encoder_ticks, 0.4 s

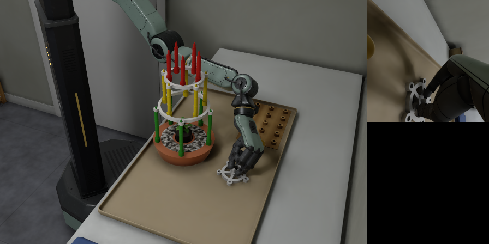R joints 66 45 47 -42 -65 14, 251 -735 34, -56 -7 -82, 13 -99 0, 6, tips 19 38 149, 21 74 150, 8 52 89, -13 48 80. Torso joints 588. Base. Camera -276 -1494 907, 33 72 -60, 91 -41 0
2798,2558,2582,1571,1313,2207,6,19,38,149,21,74,150,8,52,89,-13,48,80,588,0,0,2048

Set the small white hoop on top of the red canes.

2798,2559,2581,1571,1313,2207,0,19,44,148,22,64,151,8,53,89,-13,49,79,588,0,0,2048
